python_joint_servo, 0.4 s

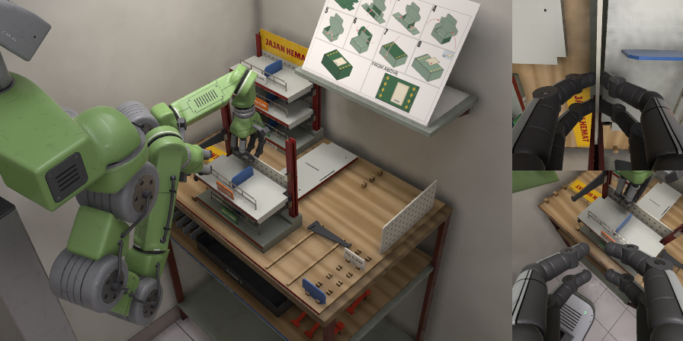R joints -12 -50 65 130 145 130 -151, 383 -83 1200, 60 34 -73, 53 -85 4, 16, tips 18 -16 146, 18 16 146, -18 16 147, -18 -16 146. L joints -23 56 8 36 138 121 149, 651 -41 1033, 2 0 -100, -98 21 -2, 0, tips 19 7 146, 18 -7 146, -18 -7 146, -18 7 145. Torso joints 826. Base. Camera -357 -872 2062, 60 48 -64, 58 -81 -6
right.servo_j([-0.202, -0.869, 1.141, 2.271, 2.538, 2.270, -2.633])
right.gripper.move(0.016)
right.move_thumb(0.018, -0.016, 0.146)
right.move_index(0.018, 0.016, 0.146)
right.move_middle(-0.018, 0.016, 0.147)
right.move_ring(-0.018, -0.016, 0.146)
left.servo_j([-0.396, 0.970, 0.132, 0.626, 2.415, 2.112, 2.606])
left.gripper.move(0.000)
left.move_thumb(0.019, 0.007, 0.146)
left.move_index(0.018, -0.007, 0.146)
left.move_middle(-0.018, -0.007, 0.146)
left.move_ring(-0.018, 0.007, 0.145)
torso.move(0.826)
base.move(0.000, 0.000, 0.000)

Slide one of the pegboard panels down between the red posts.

right.move_index(0.018, 0.016, 0.147)
right.move_middle(-0.018, 0.016, 0.146)
left.servo_j([-0.396, 0.976, 0.080, 0.618, 2.466, 2.023, 2.656])
left.move_thumb(0.019, -0.019, 0.131)
left.move_index(0.018, 0.029, 0.122)
left.move_middle(-0.018, 0.027, 0.122)
left.move_ring(-0.018, -0.027, 0.122)
